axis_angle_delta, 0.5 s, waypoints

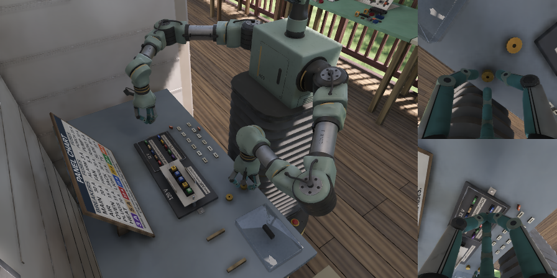R 530 -237 129, 0 0 -100, -100 -7 0, 0, tips 0 -8 147, 6 3 146, -7 3 146. L 305 183 38, 1 0 -100, 98 -19 1, 36, tips 0 26 146, 23 -13 146, -22 -13 146. Base. Camera 726 704 901, -33 -64 -69, -89 46 -1

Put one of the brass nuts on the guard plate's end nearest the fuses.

right position: 0.0 0.0 0.0; rotation: -0.76 -0.64 -0.09 0.1; thumb: 0.0 0.4 -0.3; index: -0.4 -0.2 -0.2; middle: 0.4 -0.3 -0.2
left position: -0.1 -0.3 -0.9; thumb: 0.0 -0.1 0.0; index: -0.1 0.0 0.0; middle: 0.0 0.0 0.0
base: 0.0 0.0 0.0
